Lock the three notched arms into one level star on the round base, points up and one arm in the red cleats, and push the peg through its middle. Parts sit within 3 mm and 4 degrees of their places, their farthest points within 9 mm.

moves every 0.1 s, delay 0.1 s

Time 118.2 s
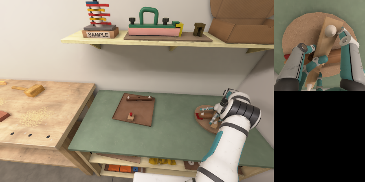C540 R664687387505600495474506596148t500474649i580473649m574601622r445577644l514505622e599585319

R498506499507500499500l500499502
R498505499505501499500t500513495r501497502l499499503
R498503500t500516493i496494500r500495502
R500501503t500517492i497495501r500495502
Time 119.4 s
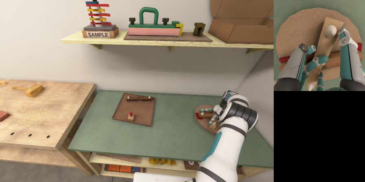C540 R664692388501600496474505597147t500477649i581473649m574601622r447581644l513505622e601591320

R497507499t500518491r501496502
R496504500500501500500t500518490l500499502
R495499500501503499500
R495498500
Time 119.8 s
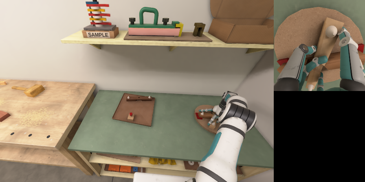C540 R664693389501600495476505597147t500478648i581474649m574601622r449582644l513505622e601591321

R496498500501501500500
hold
hold
hold
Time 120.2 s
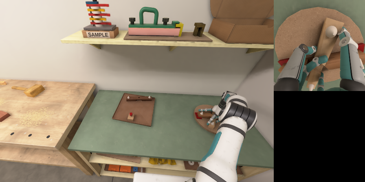C540 R663693389501600496478504597146t500479648i582474649m574601622r450583644l514505622e601591320

Rt500495499i503498498r496495501l501500498
Rr495496500l502500496
Rt500495499r495496500
Rt500495498r494496499l500500499
Rt500495498r495496499l499500501
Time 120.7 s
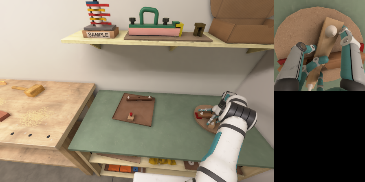C540 R663693389501600496477504597150t500473647i584473648m574601622r446579644l515505618e601590320

Rt500494498r496494501l499500502
Rt500490500r498492502
Rt500488502r499491503
Rt500487502
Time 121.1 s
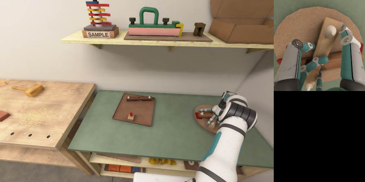C540 R663693389501600496477504597155t500463645i584472647m574601622r444575645l514505620e601590320

Rr501495502
Rr503498502
Rr505500502
R499499499r506502501
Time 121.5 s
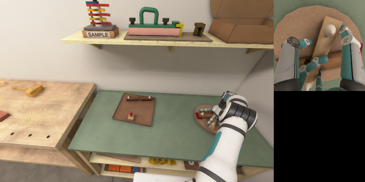C540 R663693389501600496477504597158t500453647i585472647m574601622r445573646l514505620e601590320

R495498502r504503500
R492495505t500501500r499502499
R494488503r496501499
R497480500t500502500r496500499
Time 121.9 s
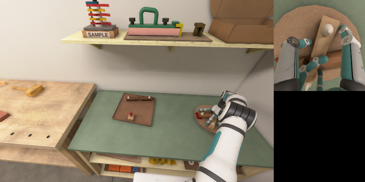C540 R662692390501600496477504597158t500453647i585472647m574601622r449575646l514505620e600589321

R499473499
R499469499
R499469499t500501500
R499473499
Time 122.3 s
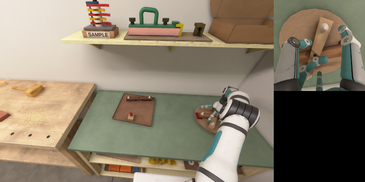C540 R661680390501600497478504597158t500454647i585472647m574601622r446575646l514505620e598583319

R499484499
hold
R499499499
hold
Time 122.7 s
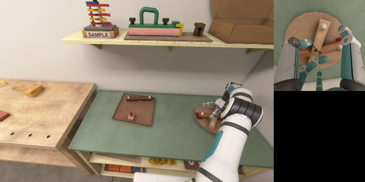C540 R661675391501600496478504597158t500455647i585472647m574601622r446575646l514505620e598581318

B500501500
B500507500
B501519500
B501534500
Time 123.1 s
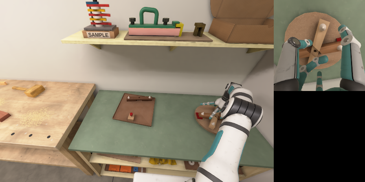C540 R661675391501600496478504597158t500455647i585472647m574601622r446575646l514505620e596582319

B501546500
B502555500
B502560500
B502561500
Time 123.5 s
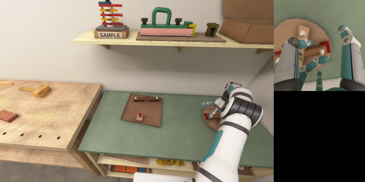C540 R661674391501600496477504597158t500455647i585472647m574601622r446575646l514505620e597581318

B502559500
B502554500
B501545500
B501534500
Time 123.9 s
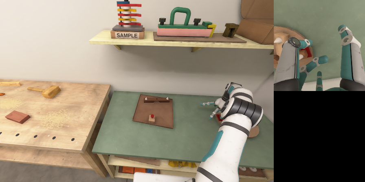C540 R662674390502600496478504597158t500455647i585472647m574601622r446575646l514505620e599581318

B501521500
B500508500
hold
hold
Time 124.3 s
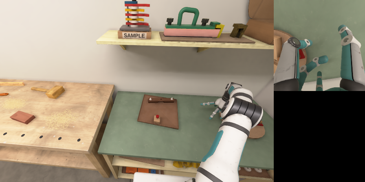C540 R662675390501600496478504597158t500455647i585472647m574601622r446575646l514505620e598582318

hold
hold
hold
hold
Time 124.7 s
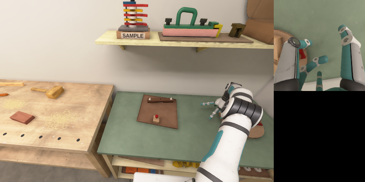C540 R661675391501600496478504597158t500455647i585472647m574601622r446575646l514505620e598581318

hold
R498499500
R488499505501502500500
R477498511501505500500
R466498517501507500500
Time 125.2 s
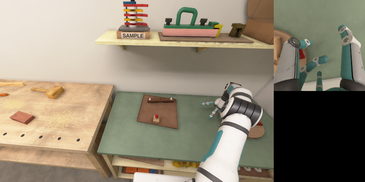C540 R658675392501600497480503598158t500455647i585472647m574601622r446575646l514505620e595580319

R459498521502509500500
R454498523503510500500
R453498523502510500500
R452498524502510501500
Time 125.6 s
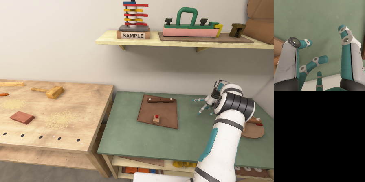C540 R641674402501600500493500600158t500455647i585472647m574601622r446575646l514505620e587576322

R452498525503511501500
R452498524503511501500
R452498524502510501500
R452499524502510501500
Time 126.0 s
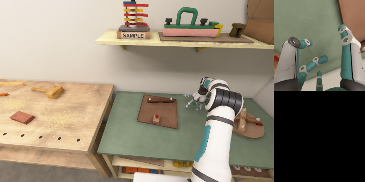C540 R620674414500600503510497599158t500455647i585472647m574601622r446575646l514505620e578574326

R452499525502510501500
R453498524502511501500
R453498524503511501500
R453498524503510501500
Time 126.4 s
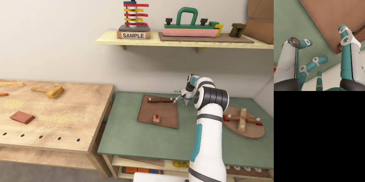C540 R600674425500600505526495596158t500455647i585472647m574601622r446575646l514505620e569576331

R453499524502510502500
R453499525502510502500
R453498525503510502500
R453498524503510502500
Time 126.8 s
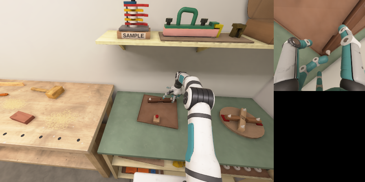C540 R579674437500600509541492591158t500455647i585472647m574601622r446575646l514505620e560581336

R454499523502510502500
R457500521502509501500
R463502519502508501500
R473507514502506501500
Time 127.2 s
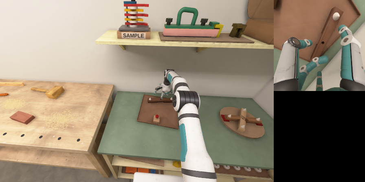C540 R560674447500599511554491584158t500455647i585472647m574601622r446575646l514505620e552591341

R483512508501504501500
R492514504501502501500
R498513501
R500507499
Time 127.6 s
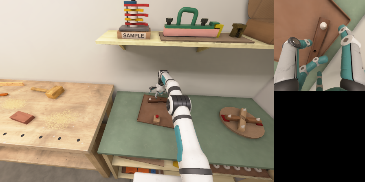C540 R553679451499599513558490581158t500455647i585472647m574601622r446575646l514505620e550599343

R501501498
hold
hold
hold
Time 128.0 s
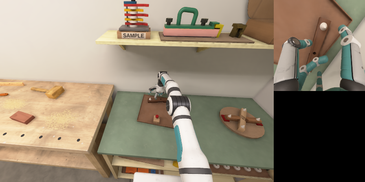C540 R553681451499599513558490581158t500455647i585472647m574601622r446575646l514505620e550598343

hold
R502499498
R503499498
hold
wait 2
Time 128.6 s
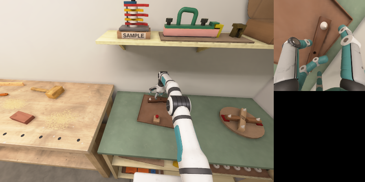C540 R554681451499599513558490581158t500455647i585472647m574601622r446575646l514505620e550598343

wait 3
R501510497
R501521497500501500500
R500525498
R500522499
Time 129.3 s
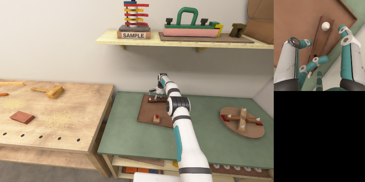C540 R553688451499599513559490580158t500455647i585472647m574601622r446575646l514505620e550602344

R501519498500500500500
R501515497
R501510495
R501507494
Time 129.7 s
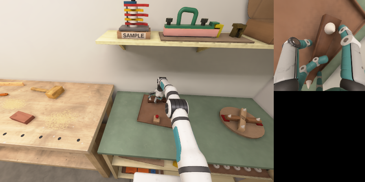C540 R553696450499599512559490580158t500455647i585472647m574601622r446575646l514505620e550605344

R501503495
Ri501499499
Rr499499499
Ri502499499r498500499
Rl500500501
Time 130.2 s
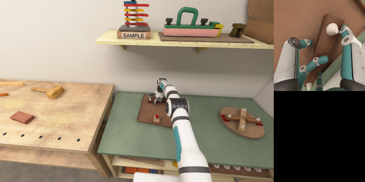C540 R553697449499599512559490580158t500455647i586472646m574601622r445575645l514505620e550604344

hold
Rt500509500
Rt500503503r500500501
Rt500503503r501499501
Rt500504503r502498502
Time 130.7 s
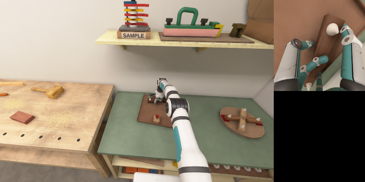C540 R553697449499599512559490580157t500459649i587472646m574601622r445576645l514505621e550604344

Rt500508501r503497502l500501500
Rt500510499r502498500l499501499
Rt500512498r499501499
Rt500511498r498503498
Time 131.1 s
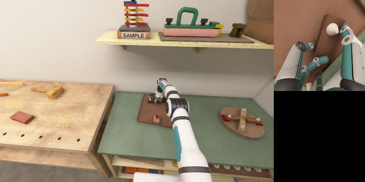C540 R553697449499599512559490580148t500469650i587472646m574601622r447574646l514506620e550604344

Rt500512497r496504497l500499501
Rt500513496i501498499r496502498l500498502
Rt500515494r496499499l501497503
Rt500516492i501498498r496496500
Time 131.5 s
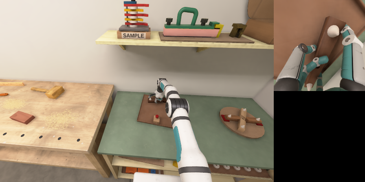C540 R553697449499599512559491580147t500476649i589474646m574601622r445578644l515505621e550604344

Rt500516492i501498499r497493502l500497502
Rt500516492i501497499r498491503
hold
hold
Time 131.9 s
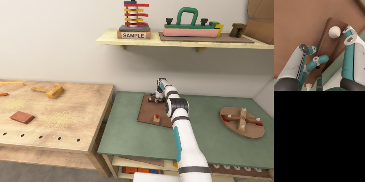C540 R553697449500599512559490580145t500480647i591477644m574601622r444578644l516503621e550604344

hold
hold
hold
Rt500503499i500496499r503495503l497504500
Rt500504499i501496499r504493504l495504501
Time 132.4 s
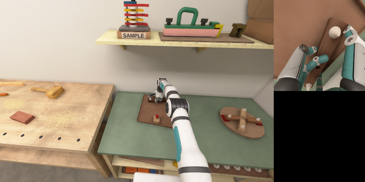C540 R553696449500599512559490580144t500480647i591477644m574601622r444578644l516503620e550604344

Rt500505498i501497499r505491504l495503501
Rt500508497i501498499r503490504l496502502
Rt500510496i501498499r501490503l498500502
Rt500511494i502498498r498491502l500497502
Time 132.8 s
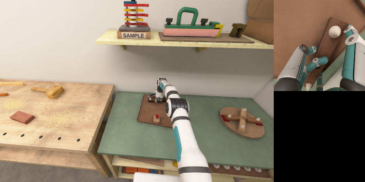C540 R553696449500599512559490580142t500480648i592477643m574601622r448575646l512507620e550604344

hold
hold
hold
Rt500501500i501497499r498502499l503499500
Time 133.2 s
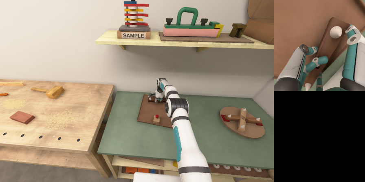C540 R553697449500599512559490580141t500481647i594479642m574601622r447574646l513505620e550604344

Rr497503499l504499499
R501500498i502497498l504499498
Rt500504498r496500499l502500500
Rr497496500l499501501
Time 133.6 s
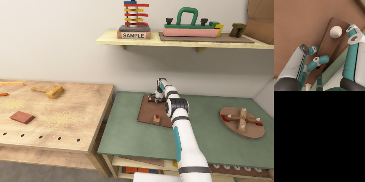C540 R553697449500599512559490580144t500481647i596477640m574601622r445578644l517504618e550604344

Rt500505497r496496500l497501502
R501498498
R501494498
R501490499t500501500r504497502l497500503
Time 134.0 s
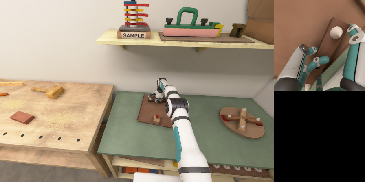C540 R553696449499599512559490580144t500481647i596478640m574601622r442576644l516505619e550603344

R501484499i501498499r507496503l496499504
R501480499t500503500r508496503l499500502
R501475498t500505499i501499499r506496503l501500500
R501472498t500503499i501499499r501499501l501500499
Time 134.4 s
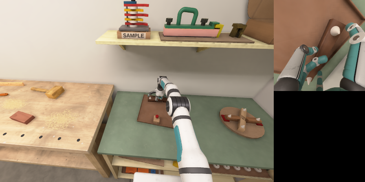C540 R553688449499599513559490580137t500483647i597476639m574601622r450573647l513505622e550598343

R501464498t500499500r497502499
R501458496r495502498
R500459485t500498500r496502498
R499466472
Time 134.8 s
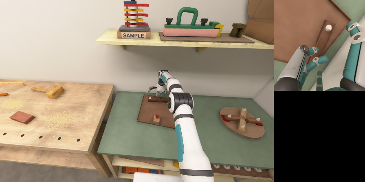C540 R553673447499599513559490580140t500482647i598476638m574601622r447574646l514505621e550587339

R498479464
R498492462
R499499475
R500500491
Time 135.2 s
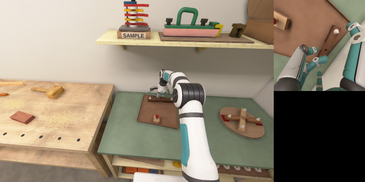C540 R552667434499599513559490580141t500482646i598476638m574601622r446575645l514505621e549569330

hold
hold
hold
hold
Rt500495499i494496504r499501500
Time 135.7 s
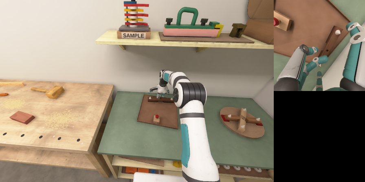C540 R552667433499599513559490580141t500482646i598476638m574601622r446575645l514505621e549569330

hold
Rt500494499i493497504
Rt500493500i492500504
Rt500492500i492501503r500500499
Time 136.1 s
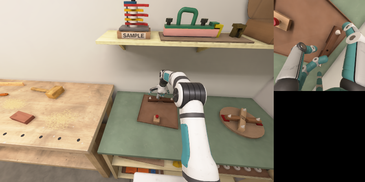C540 R552667433499599512559490580147t500475645i590471643m574601622r445576645l514505621e549569330

Rt500491500i492502503
Rt500490501i494501503
Rt500489501i497501502
Rt500489501
